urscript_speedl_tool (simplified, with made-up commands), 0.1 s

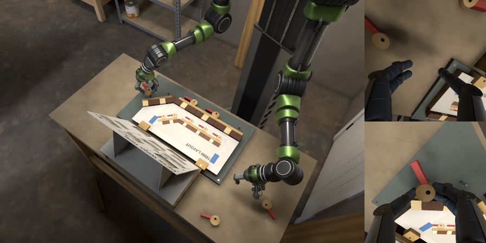R -185 1009 825, 0 100 0, 96 0 29, 31, tips 0 -25 145, 12 22 145, -12 23 145. L 257 1005 324, -10 99 5, -97 -11 23, 52, tips 0 35 146, 12 -34 146, -12 -34 146. Base. Camera 1094, -1 85 53, 100 1 0

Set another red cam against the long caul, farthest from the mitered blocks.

right: speedl(in_tool([0.000, 0.000, 0.000, 0.00, 0.00, 0.00]), a=5)
right: rq_move(223)
right: set_thumb([0.000, 0.000, 0.000])
right: set_index([0.000, 0.000, 0.000])
right: set_middle([0.000, 0.000, 0.000])
left: speedl(in_tool([0.083, -0.184, -0.008, 0.16, 0.04, -0.19]), a=5)
left: rq_move(151)
left: set_thumb([0.000, 0.000, 0.000])
left: set_index([0.000, 0.000, 0.000])
left: set_middle([0.000, 0.000, 0.000])
set_base([0.000, 0.000, 0.00])
